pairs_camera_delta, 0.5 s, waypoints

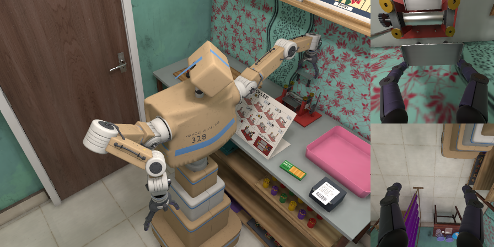R -91 371 1227, 1 72 69, 80 -42 42, 126, tips 0 -74 146, 0 74 147. L 747 -315 1894, 16 63 76, -59 -56 58, 105, tips 0 62 147, 0 -59 147. Base. Camera 1345, -2 -72 -69

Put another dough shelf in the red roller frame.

R: position x=+0 y=-1 z=+0 rotation rx=+0.1 ry=+0.1 rz=-0.1 | L: position x=+5 y=+51 z=+17 rotation rx=-0.3 ry=+0.1 rz=-0.1 grip=-14 thumb thumb_x=+0 thumb_y=-43 thumb_z=-3 index index_x=+0 index_y=+61 index_z=-13 | base forward=+1 left=+0 turn_left=+0.0
